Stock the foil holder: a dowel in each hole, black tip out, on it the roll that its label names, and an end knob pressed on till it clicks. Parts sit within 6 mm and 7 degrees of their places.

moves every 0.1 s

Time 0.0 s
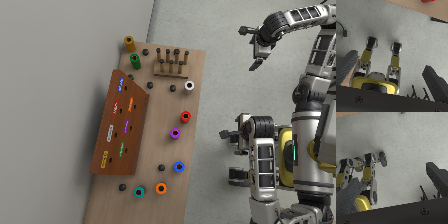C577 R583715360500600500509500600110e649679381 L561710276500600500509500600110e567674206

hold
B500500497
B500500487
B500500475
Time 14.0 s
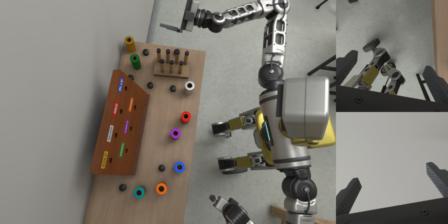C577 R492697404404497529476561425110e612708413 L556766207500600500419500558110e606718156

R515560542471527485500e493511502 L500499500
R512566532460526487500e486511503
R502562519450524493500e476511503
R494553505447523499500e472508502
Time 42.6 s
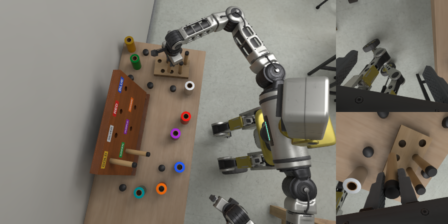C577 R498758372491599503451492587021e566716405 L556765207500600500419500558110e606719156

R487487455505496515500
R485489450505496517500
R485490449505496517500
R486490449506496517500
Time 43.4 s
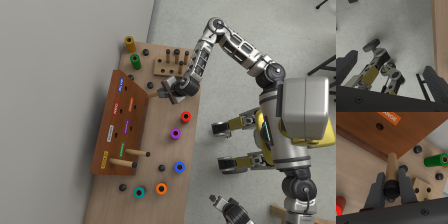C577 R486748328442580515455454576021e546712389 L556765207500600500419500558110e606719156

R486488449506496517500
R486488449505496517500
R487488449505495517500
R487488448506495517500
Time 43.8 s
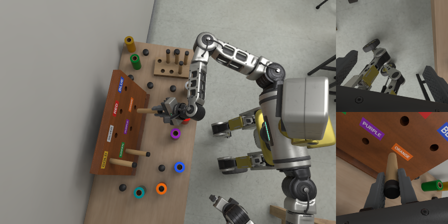C577 R480743306423561516464437569021e534711371 L556765207500600500419500558110e606719156

R487487448506496517500e483493452
R488487449506496517500
R489487452505496516500
R490489456504496514500
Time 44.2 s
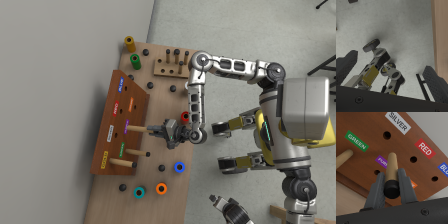C577 R475737284409539516478424562021e528709349 L556765207500600500419500558110e606719156

R493492467504497510500
R496495480503498507500
R498497491
hold
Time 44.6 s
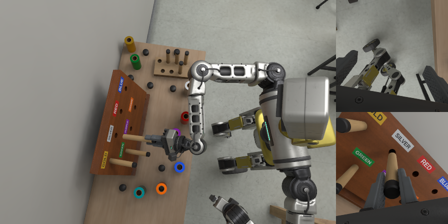C577 R473735276406531515483421559021e528709339 L556765207500600500419500558110e606719156

hold
hold
R490504502
R480507504e500501504
R477508505
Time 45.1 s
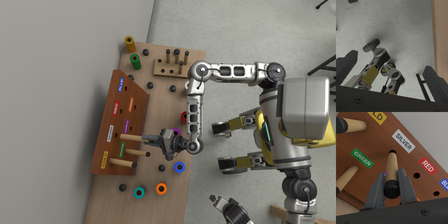C577 R469737277406531515483421559021e528709340 L556765207500600500419500558110e606718156

R479507504
R484506503500499500500
R489503502
R492503501
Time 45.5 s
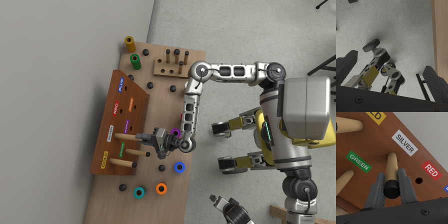C577 R463739278406531514483421559021e527711340 L557765207500600500419500558110e606718156

R493503501
hold
hold
R487505502
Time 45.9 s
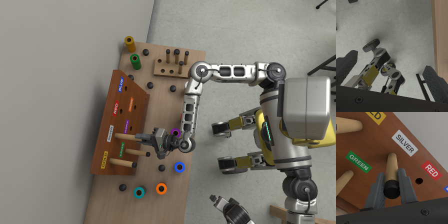C577 R463739278406531515483421558021e527711340 L557765207500600500419500558110e606718156

R480507503
R477508504
R478508504
R484506503
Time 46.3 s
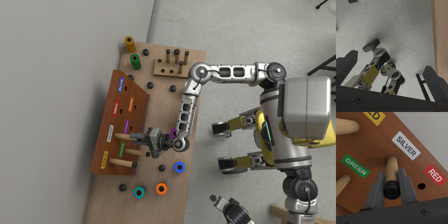C577 R457741278406531514483421559021e527713339 L557765207500600500419500558110e606718156

R489505503
R494504502
R499502501
R500501501
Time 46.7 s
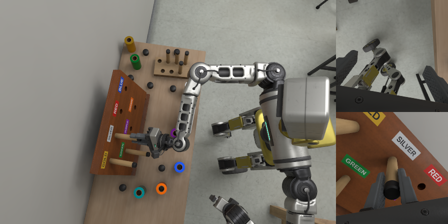C577 R457741278406530514483421558021e527713339 L556765207500600500419500558110e606718156

R500501501500500500521
hold
hold
hold
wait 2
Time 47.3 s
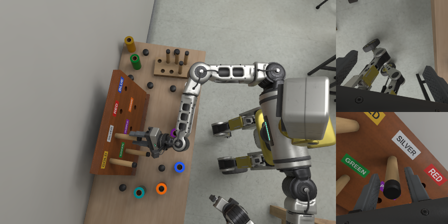C577 R457741279406530514483421558042e527713340 L556765207500600500419500558110e606718156

R508498499e500495499
R517495498500500499500e501491502
R527492499
R534491503499501497503
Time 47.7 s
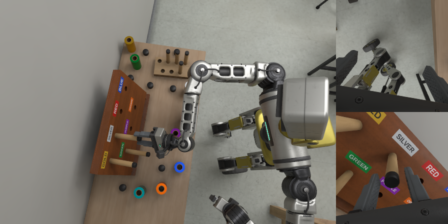C577 R462740278406531514483421558042e527710341 L556766207500600500419500558110e606719156

R531495517497502494500
R524502532496503490500
R516509545496504487500e506499543
R512512553495504485500e511500551
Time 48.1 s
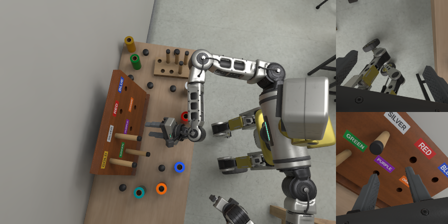C577 R475739290412544516474427563045e529709354 L556765207500600500419500558110e606719156

R510513556495504484500e515502552
R510513555495504484500e519504551
R510513555495504484500e523503549
R510513555495504484500
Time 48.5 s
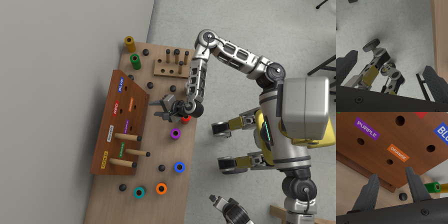C577 R479745315426565516462439570045e537710376 L556765207500600500419500558110e606718156

R510513555495504484500
R511513554495504484500
R511512554495504485500
R510511554495505485500
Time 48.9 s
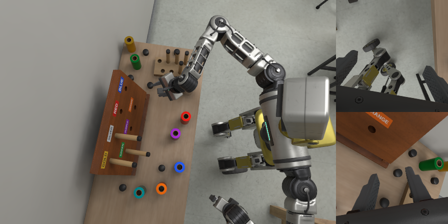C577 R484750339444582514454455577045e550713393 L556765207500600500419500558110e606718156

R511511554495505484500
R511511554495504484500
R511511554495504484500
R511511554495504484500
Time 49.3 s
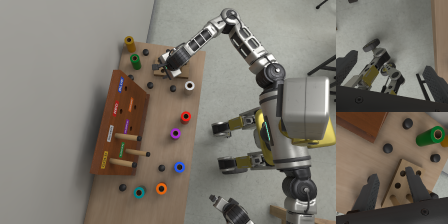C577 R489755362466594510450473583045e562715403 L556765207500600500419500558110e606718156

R511511553495504485500e517499509
R512510553495504485500
R511509551495504485500
R510508546496503486500
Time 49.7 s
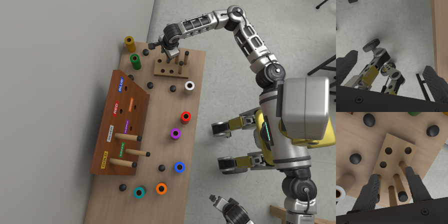C577 R493760386489599503451492587045e567715406 L556765207500600500419500558110e606719156

R507506534497502490500
R505504521498501494500
R502502509500501497500
hold
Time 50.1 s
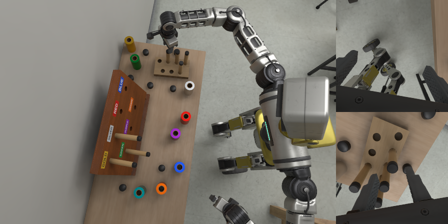C577 R496761396500600499453501588045e567716406 L556765207500600500419500558110e606719156

R500500500
hold
hold
hold
R499506500
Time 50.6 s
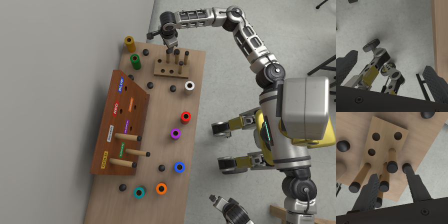C577 R496761396500600500453500588045e567716406 L556765207500600500419500558110e606719156

R500513500
R500524500
R500530500
R500530500
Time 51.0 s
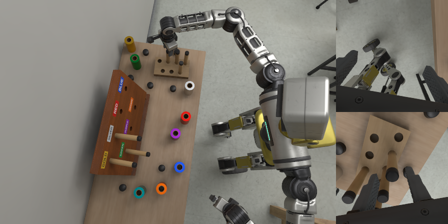C577 R496771396500600500453500588045e567718406 L556765207500600500419500558110e606719156

R500525500
R500517500
R500509500
hold
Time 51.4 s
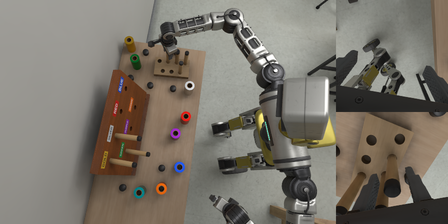C577 R496779396500600500453500588045e567720406 L556765207500600500419500558110e606719156

R500501500
R499500500500500500465
hold
hold
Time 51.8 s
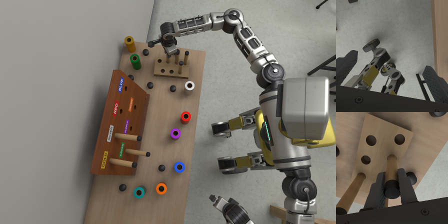C577 R496779396500600500453500588021e567720406 L556765207500600500419500558110e606719156

hold
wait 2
R500494500
R501486500
R501475500
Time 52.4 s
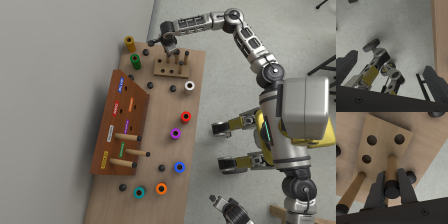C577 R496776396500600500453500588021e567719406 L556765207500600500419500558110e606719156

R500467499
R499466494501499502500e501490500
R498470486502499504500e503490500
R497481474503498508500
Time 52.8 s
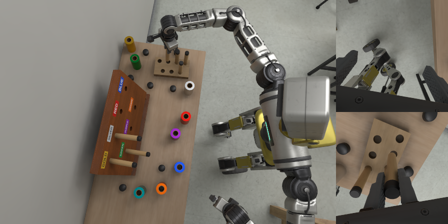C577 R495762393497600502452497588021e568715406 L556765207500600500419500558110e606718156

R495492462504497512500
R494499453505496515500
R494503449505496516500
R493504448505496517500
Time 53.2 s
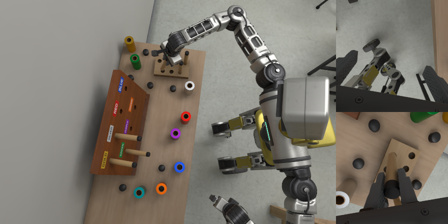C577 R493761374475597508450480584021e568716406 L556765207500600500419500558110e606718156

R493504447505496517500
R494504447505495517500
R494503447505495517500e476500484
R494502447505496517500e471501481
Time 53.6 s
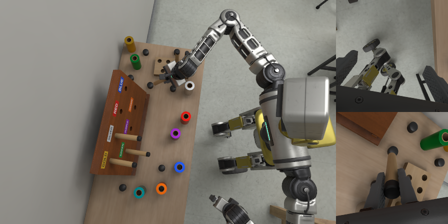C577 R490762351451586513452460579021e560717402 L556765207500600500419500558110e606718156

R494502447505496517500e466503474
R494503448506496516500
R494502448506496517500
R494502447505496517500
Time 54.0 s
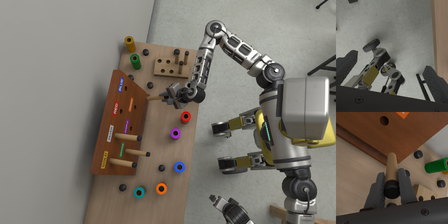C577 R488763328430569517460443572021e545719388 L556765207500600500419500558110e606718156

R494501447505496517500
R495501447506496517500e470508448
R496501447506496517500
R495499449506496516500
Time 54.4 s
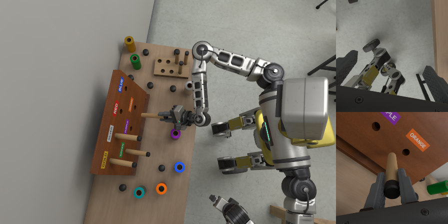C577 R486764304414547517473428564021e532724366 L556766207500600500419500558110e606719156

R496500455505496514500
R498500467503497511500
R499501479502498507500
R499500490
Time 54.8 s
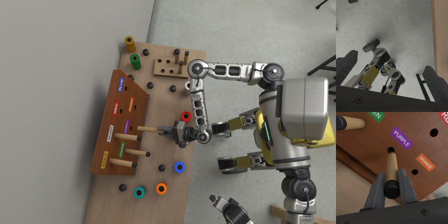C577 R485764290407532515483422560021e528728350 L556765207500600500419500558110e606719156

R500500497
hold
hold
R490503502e500496500
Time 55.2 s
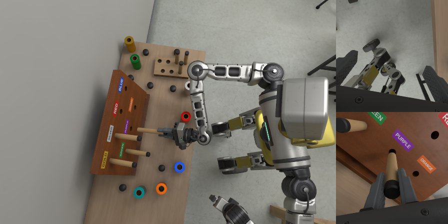C577 R484764288406531515483421559021e528728349 L556765207500600500419500558110e606719156

R480506504
R477508504
R480508504
R484505503
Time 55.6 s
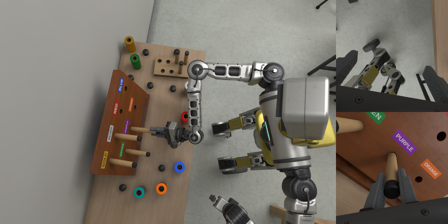C577 R475767290406531515483421559021e529728350 L556765207500600500419500558110e606719156

R489503502
R493503501
hold
hold
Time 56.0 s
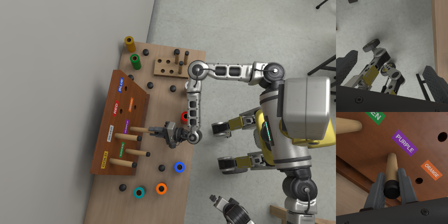C577 R474768290406531515484421559021e529728350 L556765207500600500419500558110e606719156

R495502502500499500500
hold
R493502501
R488504502
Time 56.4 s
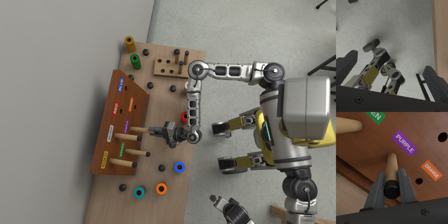C577 R474768290406531515483421559021e529728350 L556765207500600500419500558110e606719156

R482506503
R478507504
R479507504
R485505503
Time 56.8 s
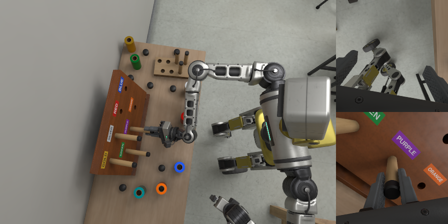C577 R469769291406531515483421559021e529729350 L557765207500600500419500558110e606719156

hold
R494502502
R499501501e499495499
R500500501e499495499
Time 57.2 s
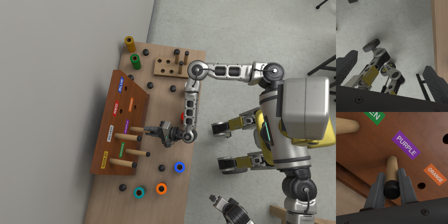C577 R469769291406531515483421559021e529728350 L556765207500600500419500558110e606719156

R500500501500500500521
hold
hold
hold
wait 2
